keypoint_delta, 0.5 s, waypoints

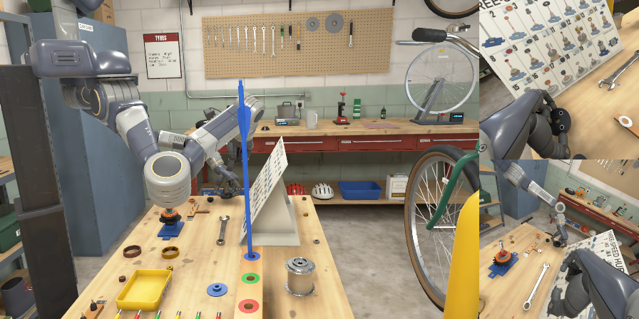R -43 295 994, -26 97 1, 3 0 100, 21, tips 17 22 107, 17 72 108, 6 44 74, -10 40 66, -21 39 59. L -70 509 1306, -9 95 -29, -95 0 31, 30, tips 15 -15 109, 16 -77 107, 6 -44 64, -9 -41 58, -21 -40 52. Base. Camera 1393, -1 26 97, 100 3 0

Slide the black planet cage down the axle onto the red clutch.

R499500500501500504501500495t500500500i500500500m500500500r500500500l501501500 L441437429515500492488500503t501490498i502510498m500499498r499498498l500498498 B500500500
